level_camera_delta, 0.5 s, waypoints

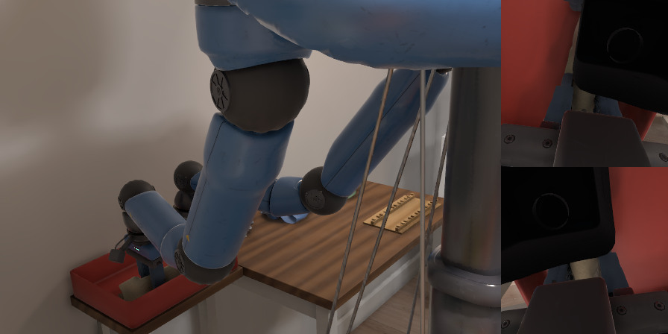R -192 667 1228, -15 99 -2, -74 -10 66, 34. L -255 667 1159, 1 99 15, 74 9 -66, 29. Base. Camera 702, -2 33 94, 100 5 0

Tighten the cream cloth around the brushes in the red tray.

R500501500497500497503 L501501500497500498507 B500500500
